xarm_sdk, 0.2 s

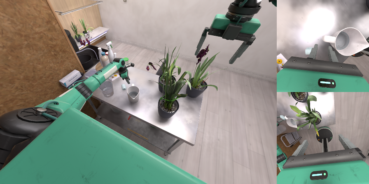R 576 -50 617, 0 0 -100, 0 -100 0, 110. L 697 438 152, 14 -26 -96, -85 -52 2, 36. Camera 125 37 839, 56 29 -77, 46 -89 0
right.set_servo_cartesian([576.5, -50.0, 617.0, 179.9, 0.1, 0.0])
right.set_gripper_position(850)
left.set_servo_cartesian([697.5, 438.2, 151.7, 178.9, -16.9, -58.1])
left.set_gripper_position(280)

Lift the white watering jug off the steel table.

right.set_servo_cartesian([576.0, -49.9, 617.1, 180.0, 0.1, 0.0])
left.set_servo_cartesian([702.2, 436.1, 118.0, 179.2, -17.3, -58.2])
